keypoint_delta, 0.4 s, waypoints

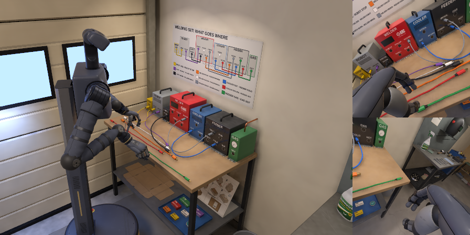R -171 953 1403, 13 98 14, 95 -9 -29, 23, tips 15 28 124, 24 66 126, 6 66 125, -10 41 66, -22 39 60. L -261 953 1794, 18 98 -7, -73 9 -68, 23, tips 15 -27 125, 24 -66 126, 7 -66 125, -10 -40 66, -22 -40 59. Base. Camera 1938, 1 44 90, 100 -3 0

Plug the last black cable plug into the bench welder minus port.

R500500501495501501504500499t500500500i500500500m500500500r500500499l500500500 L500500500496500497503500503t500500500i500500500r500500500l500500500 B500500415
